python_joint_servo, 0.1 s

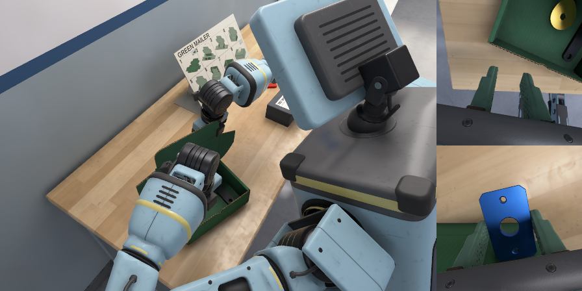R joints 117 4 -87 87 79 -91 82, 508 56 151, 21 1 -98, 1 -100 -1, 54. L joints 138 68 -99 141 101 -90 72, 337 266 180, 6 0 -100, -1 -100 0, 30. Torso joints 412. Base. Camera 67 498 834, 43 -50 -75, -75 -66 0
right.servo_j([2.051, 0.076, -1.512, 1.518, 1.385, -1.591, 1.430])
right.gripper.move(0.054)
left.servo_j([2.410, 1.191, -1.734, 2.464, 1.755, -1.567, 1.252])
left.gripper.move(0.030)
torso.move(0.412)
base.move(0.000, 0.000, 0.000)

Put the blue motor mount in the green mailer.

right.servo_j([2.052, 0.071, -1.514, 1.512, 1.386, -1.595, 1.431])
right.gripper.move(0.044)
left.servo_j([2.410, 1.192, -1.734, 2.462, 1.754, -1.566, 1.250])
base.move(-0.002, 0.003, 0.000)
